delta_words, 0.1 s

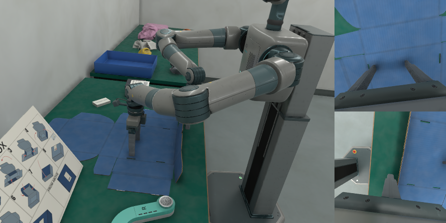R 148 657 1053, -1 100 0, -100 -1 10, 0. L -92 700 935, 0 100 0, 9 0 100, 106. Base. Camera 715, 4 48 87, 100 -8 0

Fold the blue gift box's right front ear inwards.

R right 23 down 15 away 62 tipright 1 L right 2 down 8 near 1 tipaway 0 open 1 B500500500
